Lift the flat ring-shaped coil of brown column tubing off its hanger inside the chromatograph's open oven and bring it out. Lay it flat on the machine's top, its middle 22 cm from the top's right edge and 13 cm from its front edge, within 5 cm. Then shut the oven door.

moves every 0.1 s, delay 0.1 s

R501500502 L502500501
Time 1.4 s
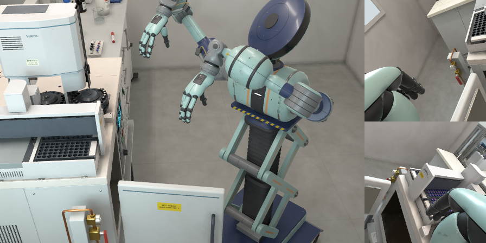C536 R476692642500600500433500426096t515488623i521606624m504606625r487607622e501687734 L510706555500600499567501574096t515512623i521394624m504394625r487393622e596683537

R499505500500498501500t500503501i500497501m500496500r500496500
R496513498499494502500t500507501i500493501m500493500r500493500
R490527495499488503500t500510501i500490501m500490500r500490500
R484540492498483504500t500511500i500490500m500489500r500490500
R481551488499479504500t500510500i500490500m500489500r500489500
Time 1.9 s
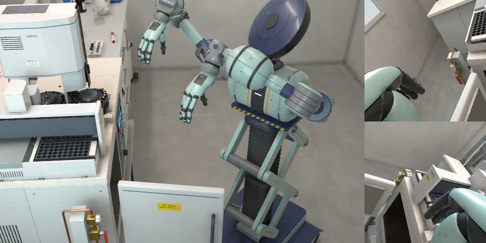C536 R472700640497600499443497418085t515497624i521596626m504598625r488598622e497693734 L510706555500600499567501574096t515512623i521394624m504394625r487393622e596683537

R480556486499478505500t500511500i500490500m500489500r500489500
R482559485500479506500t500511500i500489500m500489500r500489500 L501499501
R484561485500479507500t500511500i500489500m500489500r500489500
R486561484501480509500t500511500i500489500m500489500r500489500
R487562484501482510500t500504500i500498500m500499500r500495500e492529491
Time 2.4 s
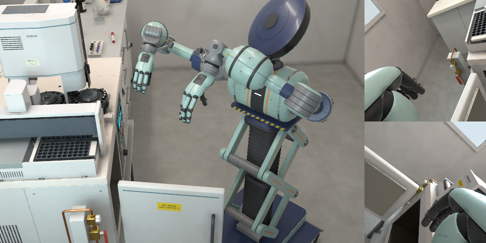C536 R460731631487599496479493402052t515513624i521580626m504580625r488580622e480725729 L510706555500600499567501574096t515512623i521394624m504394625r487393622e596683537

R488562485502484511500t501516498i500491499m500496499r500496500e499513499 Le495508499
R490562486502486512500t500499500i500497500m500498500e503493504 Le494507498
R490557487503488514500t500501500m500496500e503462507
R492534479499490516500t500506499i500496499m500497500e503407497
R488538487500493517500t500500501i500501500m500499500e502389483
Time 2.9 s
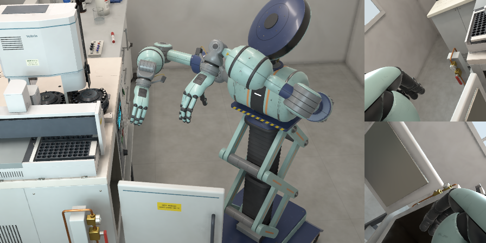C536 R451763619467594494506496400039t515520624i521573625m504575625r488575622e478736727 L510706556500600499567501574096t515512623i521394624m504394625r487393622e596683537

R491553497503495514500t500498500e493432469
R491551497503496513500e484478467
R489541492501497514500t500498500e479498464
R486535491501498515500e478502461
R485532490502500516500e477504458
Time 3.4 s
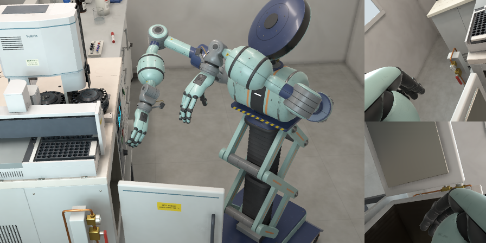C536 R444786612442581493515503401039t515520624i521574625m504574625r488575622e475712718 L510706555500600499567501574096t515512623i521394624m504394625r487393622e596683537

R485529490501501517500e479505455
R480529490501502520500e479504448
R472529490501503523500e479504438
R472522490500503521500e483503438
R478515492500503516500e489503446
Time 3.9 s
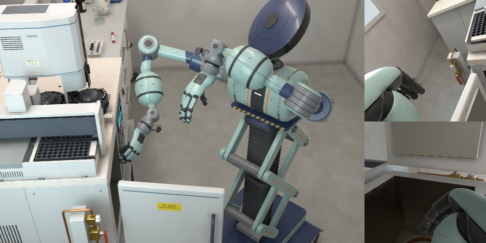C536 R431801606417556498510511401039t515520624i521574625m504574625r488575622e465715698 L510706555500600499567501574096t515512623i521394624m504394625r487393622e596683537

R486506496500503509500e494502462
R495500500500501504500e497501479
Re498501488
hold
hold
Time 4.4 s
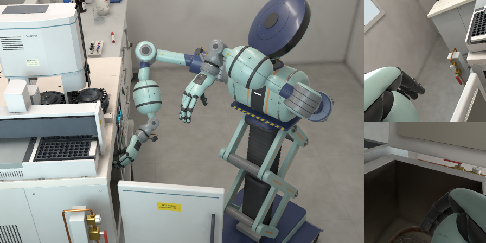C536 R426804604411546500506512401039t515520624i521574625m504574625r488575622e463716686 L510706556500600499567501574096t515512623i521394624m504394625r487393622e596683537

hold
R502500502500499499500
R505500503500498498500
R507499505500496497500e500504504
R510499505500493496500e501507512 L501499502
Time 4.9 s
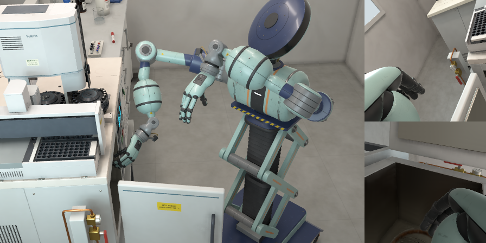C536 R427804604412548498508512401039t515520624i521574625m504574625r488575622e463716687 L510706555500600499567501574096t515512623i521394624m504394625r487393622e596683536

R512499506500491495500e502508517
R515498506500490494500e503508519
R519495506499488494500e505510523
R522492506497486495500e508514528
R525489507495484496500e510514529
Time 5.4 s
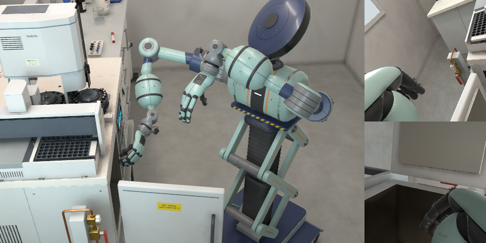C536 R435804606419556482528509404039t515520624i521574625m504574625r488575622e466720703 L510706555500600499567501574096t515512623i521394624m504394625r487393622e596683537

R527486507494483498500e512517530
R529480507493482500500e516519533
R531479509492481501500
R532475509490481502500
R532472510490482504500
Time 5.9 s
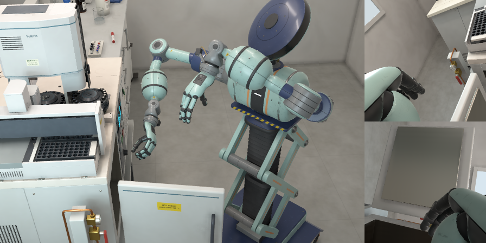C536 R451796607432553450558497418039t515520624i521574625m504574625r488575622e476733725 L510706555500600499567501574096t515512623i521394624m504394625r487393622e596683537

R533472511490483505500
R532474512491484505500e518515517
R529473510490485506500e517520513
R526478510491487507500
R523480508491489507500
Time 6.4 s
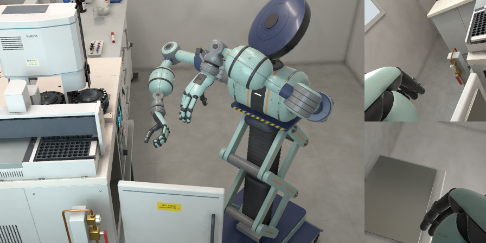C536 R467783610446535423580491440039t515520624i521574625m504574625r488575622e490744739 L510706555500600499567501574096t515512623i521394624m504394625r487393622e596683537

R518484507493492505500
R515488506495494504500
R510491505496496503500
R506494503497497502500
hold
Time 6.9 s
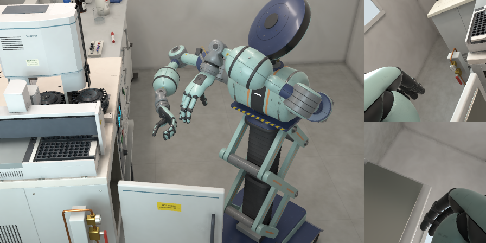C536 R475776612454523414587493451039t515520624i521574625m504574625r488575622e498751744 L510706555500600499567501574096t515512623i521394624m504394625r487393622e596683537

hold
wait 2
R502498503
R502497504
hold
hold
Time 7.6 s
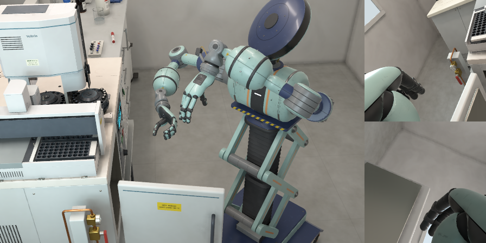C536 R475776613454522414587493452039t515520624i521574625m504574625r488575622e499752744 L510706555500600499567501574096t515512623i521394624m504394625r487393622e596683537

R496502501499501500500
R489506500499503500500
R480511498498506500500
R472516496498508501500
R466521494497513502500
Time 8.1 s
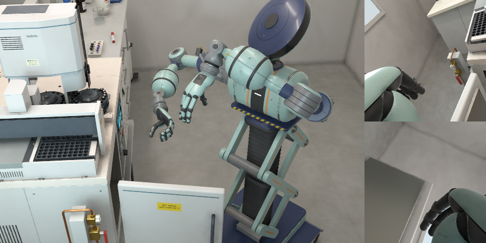C536 R470779612450521416585492448039t515520624i521574625m504574625r488575622e498755743 L510706555500600499567501574096t515512623i521394624m504394625r487393622e596683537

R462524491497517503500
R461526488498521504500
R461527485499524504500
R459527482499527504500
R457525481500528505500
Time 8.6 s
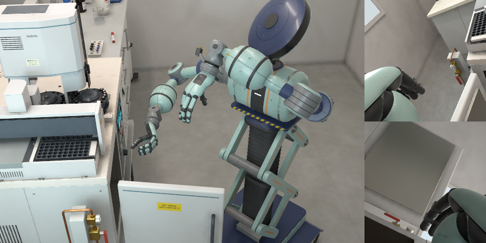C536 R447793607424514437563495423039t515520624i521574625m504574625r488575622e498773733 L510706555500600499567501574096t515512623i521394624m504394625r487393622e596683537

R459521481500527504500
R463515483500524503500
R472508488501518502500
R481504493501513501500
R491501498500507501500
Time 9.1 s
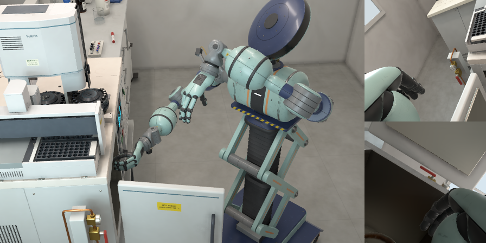C536 R425803600403508477523498403039t515520624i521574625m504574625r488575622e498793711 L510706555500600499567501574096t515512623i521394624m504394625r487393622e596683537

hold
hold
hold
R495501502501503500500
R487503502501507501500
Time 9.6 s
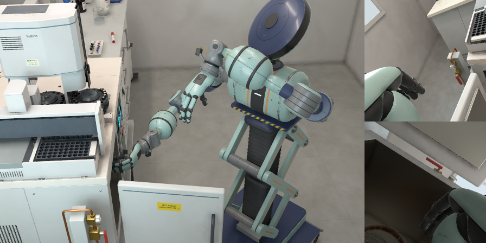C536 R422804599402508483517499401039t515520624i521574625m504574625r488575622e498795708 L510706555500600499567501574096t515512623i521394624m504394625r487393622e596683537

R479506503502511502500
R471510505502514502500
R465511507503516503500
R460512508503517503500
R456511509503517502500
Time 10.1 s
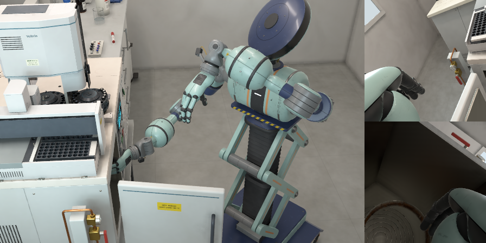C536 R407809603400504507493504400039t515520624i521574625m504574625r488575622e499800697 L510706555500600499567501574096t515512623i521394624m504394625r487393622e596683537

R454510509503516502500
R457508508502513502500
R463506505502510502500e485491457
R470502504501506501500e484487466
R476500503
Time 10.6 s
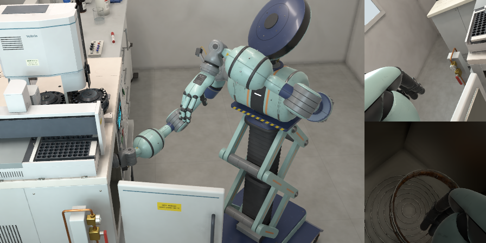C536 R384814608405499532468507405039t515520624i521574625m504574625r488575622e496801676 L510706555500600499567501574096t515512623i521394624m504394625r487393622e596683537

R483499503
R489498502500500500500
R494497502
hold
hold
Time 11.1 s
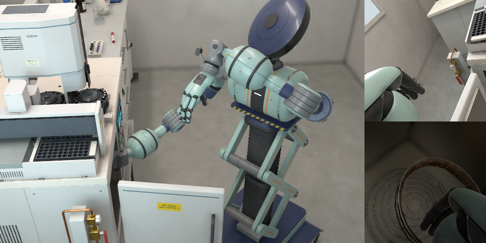C536 R377814608405499533467507406039t515520624i521574625m504574625r488575622e491798671 L510706555500600499567501574096t515512623i521394624m504394625r487393622e596683537

hold
Rt500504500i500496500m500497500r500496500
Rt500505500i500495500m500495500r500495500
Rt500505500i500495500r500495500
Rt500504500i500495500m500495500r500495500
Rt500504500i500495500m500495500r500495500
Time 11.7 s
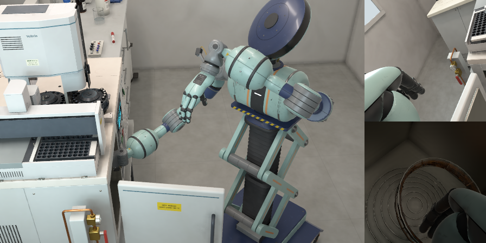C536 R377814608405499532468507406029t515525624i521569625m504569625r488570622e491798671 L510706555500600499567501574096t515512623i521394624m504394625r487393622e596683537

Rt500504500i500495500m500495500r500495500
Rt500504500i500495500m500495500r500495500
Rt500504500i500495500m500495500r500495500
Rt500504500i500494500m500495500r500495500
Rt500504500i500494500m500495500r500495500
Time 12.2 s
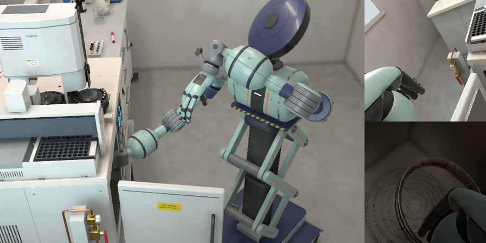C536 R377814608405499532468507406015t515531624i521561626m504561625r488562622e491798671 L510706555500600499567501574096t515512623i521394624m504394625r487393622e596683537

Rt500505500i500494500m500495500r500495500
Rt499505500i500494500m500495500r500494500
Rt499500500i500494500m500495500r500499500
Ri500499499m500495500
Rt500508498i500495498m500500499r500498499
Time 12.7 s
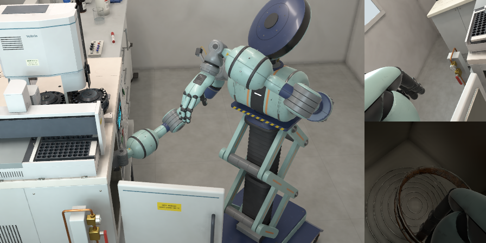C536 R377814608405499532468507406006t515532625i521554627m504554625r487557622e491798671 L510706555500600499567501574096t515512623i521394624m504394625r487393622e596683537

Rt501518495i499492497m500499499
Rt503524491i499489495m500497497r500497499
Rt503524491i499487495m500496498r501495498
R502496501t502522492i499485494m500495498
R503493501i498484493
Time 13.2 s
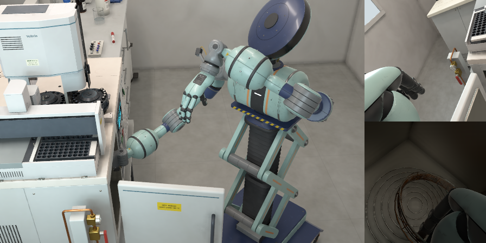C536 R377815608405499532468507406002t516537624i522555626m504553625r487557622e491798671 L510706555500600499567501574096t515512623i521394624m504394625r487393622e596683537

R504489502t501521492
R504488502
R504488502500501499500
R503490502
R503492502500500500500
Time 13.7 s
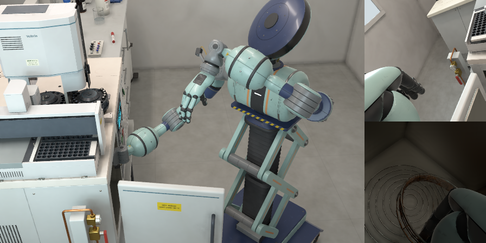C536 R378810608406500533467508406002t515537624i518554626m504552625r488555622e491797673 L510706555500600499567501574096t515512623i521394624m504394625r487393622e596683537

hold
hold
hold
R509498502
R517498502
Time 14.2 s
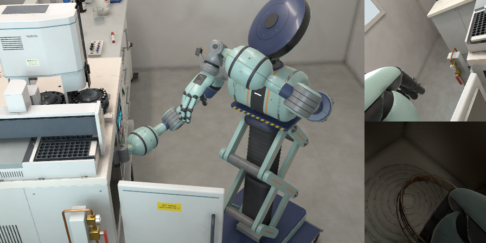C536 R378809608406500533467508406002t515537624i518554626m504552625r488555622e491797673 L510706555500600499567501574096t515512623i521394624m504394625r487393622e596683537

R525498503
R530497504500500499500
R535497505500499497500
R540497506500499496500
R547497507501498494500
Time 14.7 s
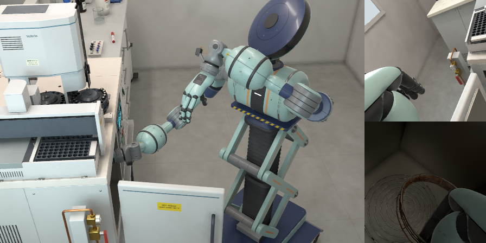C536 R394809609405503531469509405002t515537624i518554626m504552625r488555622e496801681 L510706555500600499567501574096t515512623i521394624m504394625r487393622e596683537

R553496509501496492500
R557495512502495487500
R557496515502494483500
R553497518502492479500
R546498521502491477500t501521492i502484494m501495497r500498499
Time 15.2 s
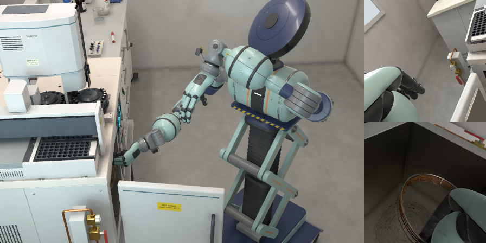C536 R423808613406524523481518403002t515537624i518554626m504552625r488555622e502801700 L510706555500600499567501574096t515512623i521394624m504394625r487393622e596683537

R539498523502491475500
R532498524501492475500
R526497525499493475500t500521492i499485494
R521496526498494474500
R518492528498495474500
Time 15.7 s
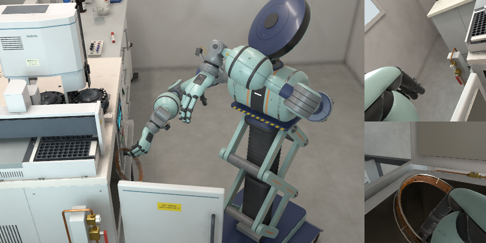C536 R442808624423563509507522403002t515536624i520554626m504553624r488556622e497786720 L510706555500600499567501574096t515512623i521394624m504394625r487393622e596683537

R516489528497496474500e492470520
R516485528495497474500e498479516
R516480528494498475500e503488512
R516475531492500476500e509498509
R515470535491503478500e515505508
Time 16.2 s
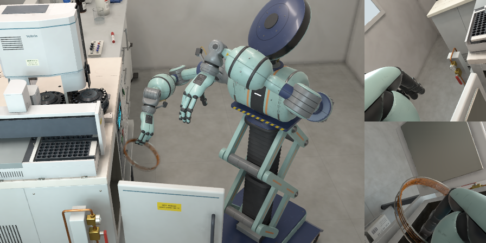C536 R453801637459591498521508403002t515537624i519554626m504553625r487556622e498773734 L510706555500600499567501574096t515512623i521394624m504394625r487393622e596683537

R514466540491505482500e518509506
R513462543490508485500 L502500501
R511460546490511488500 L504506496500502501500
R508460547491512491500 L507513490500504503500
R505460548492514493500 L511524481501507505500
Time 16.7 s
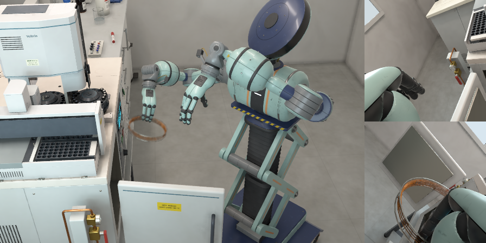C536 R461783659484598484508486401002t515537624i519554626m504553625r487556622e514780739 L510708554499600499568502573096t515512623i521394624m504394625r487393622e597684535

R501461549493515494500 L516533474502511506500
R496462550494516494500 L520539470504513506500e538543464
R492464550495518495500t500520492i501484493 L522541468505514507500e544548467
R486467551496519496500 L523543468506515507500e547552472
R480470552498519496500 L524543469507515508500e548553479
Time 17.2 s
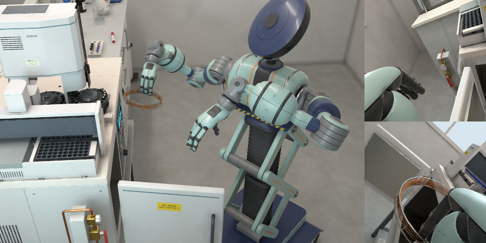C536 R460763684488597477479475405002t515536624i522554626m504553624r487556622e521781741 L519727539488599506582506556096t515512623i521394624m504394625r487393622e616701519

R473473550499519496500i498488495 L524543469509515508500e547552486
R467477548500520496500 L524545469510515508500e544549493
R460483544502520496500 L523546471512515509500e539547498
R454488541504520495500e486480504 L521546472514515510500e530544502
R449492534505519494500e471465503 L517544475515513511500
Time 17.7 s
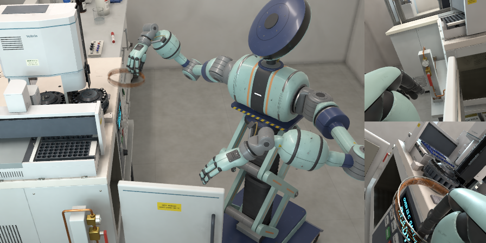C536 R444751708488598482447479418002t515536624i523554626m504552624r487557622e516772745 L531751524478593530594512532096t515512623i521394624m504394625r487393622e644727513

R445498528506518493500e468465501 L513547479515511510500
R448501520506515494500e468466497 L507546486516510511500
R453503515505513495500 L503545491516510512500
R461504510504511497500 L499542498515508511500
R469503507503508498500 L496535503513506509500
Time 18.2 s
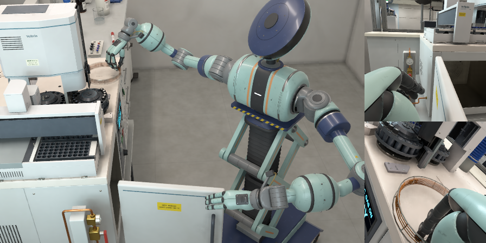C536 R418752718497600494426494434002t515536624i523554626m504552624r487557622e503756745 L535775515470574560595524518096t515512623i521394624m504394625r487393622e652748516

R477503505502506498500 L495526506510504507500
R484502503502504499500 L496517506507503505500e480520503
R492500502501503500500t501521493i497486495r500495498 L498507504503501503500
L500502502
hold
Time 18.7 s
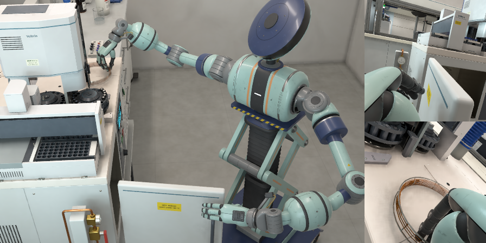C536 R409753719500600497420498440002t516537624i522555627m504553624r487556622e496749743 L532785517467562571594531517096t515512623i521394624m504394625r487393622e647760518

Rt500520492i499483493
hold
hold
R501500500i497487494m500496498 L502498502
hold
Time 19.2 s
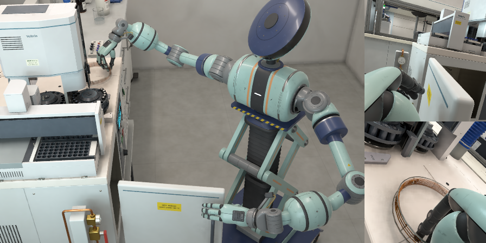C536 R409753719499600497420498440002t516535625i524553626m504552624r487556622e496749743 L532785517467562571594531517096t515512623i521394624m504394625r487393622e647761518

hold
R500499501
Ri497485494
hold
R501500500
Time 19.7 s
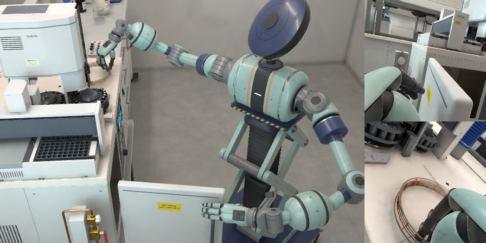C536 R408753719499600497420498440002t516536625i521554626m504552624r487555622e496749743 L532785518467562571594531517096t515512623i521394624m504394625r487393622e647760518

R501502500i499483493
R502504501
R502505501
R501505501
R501505501
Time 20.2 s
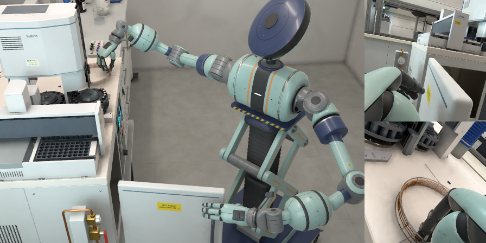C536 R408755719499600497420498440002t516536625i522554626m504552624r487555621e497750743 L532785518467562571594531517096t515512623i521394624m504394625r487393622e647760518

R501505501
R501505500
R501505500
R501505501
R501499502 L501499502
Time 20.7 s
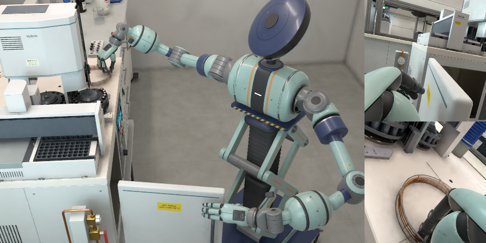C536 R408758719499600497420497440002t516536625i522554626m504552624r487555621e498752743 L533785518467562571594531517096t515512623i521394624m504394625r487393622e647760518

hold
hold
hold
hold
hold
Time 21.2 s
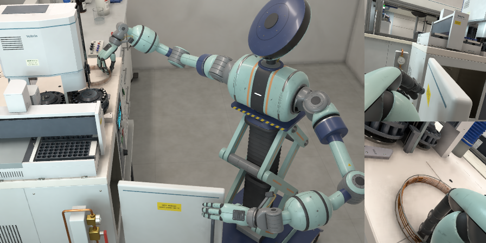C536 R408757719499600497420498440002t516536625i522554626m504552624r487555621e498752743 L532785518467562571594531517096t515512623i521394624m504394625r487393622e647760518

Rt499512496i499491497m500498499r501498499 L502499508
Rt500501500i500499500m500499500r500499500 L503499515
Rt500499500i500501500m500501500r500501500 L504499520500501501500
R501498501 L504500522501501503500
R501494501t500500499i500501500m500502500r500502500 L504502525502501505500
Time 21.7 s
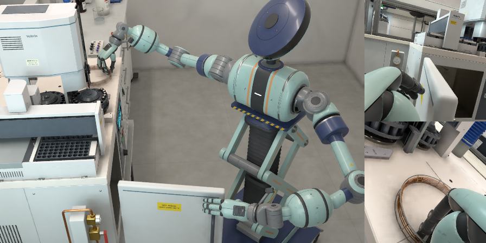C536 R409757719499600497420498440005t516534625i522555627m504553624r487556622e498752743 L533785524467562571593532516096t515512623i521394624m504394625r487393622e650761519

R501488500i500501500 L504503528503501507500
R502479500t500496500i500505500m500505500r500504500 L503504537503502509500
R505473500501500501500t499492500i500512499m500509501r500507500 L501505544503503510500e498523510
R511467498502500505500t499491500i499514499m500512501r500509500 L497506553503503511500e494527512
R519464494503499510500t499490500i499511499m500512501r500510500 L493506559503503512500e490536517
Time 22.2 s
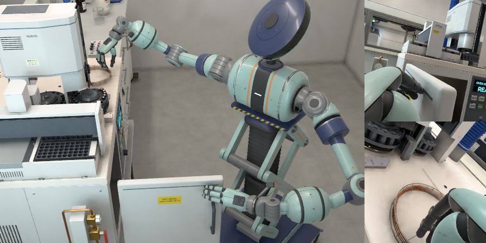C536 R410748719498600498420497440018t515529625i522563626m504560625r487562622e495749742 L534787543460553575588545515096t515512623i521393624m504394625r487393622e655768523

R529468491504500511500t500490500i499509500m500512500r500511500 L488505561502502511500e483540520
R535476489503500510500t500489500i499509500m500512500r500511500 L483504561501501510500e477537519
R530486491502500507500t500489500i500510500m500512500r500512500 L477503558500501509500e469531516
R521494494501500504500t500489500i500510500m500511500r501512500 L473504556499501507500e463527514
R511498497i500508500m500508500 L467503554498500506500e456522511
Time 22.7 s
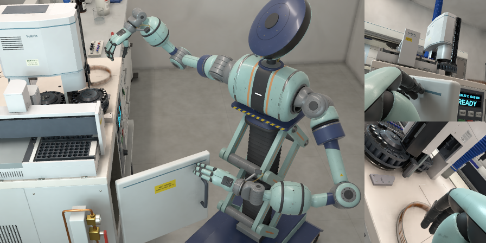C536 R424735714481598504422487439052t515513625i521579626m504579625r487580622e500754744 L524790574454543578579560514096t515512623i521394624m504394625r487393622e648785533

Rt500497500 L463502552497499505500e451516510
L459501547495498505500e446509508
L456500544494498504500
L453500540493498503500
L450499537492497502500
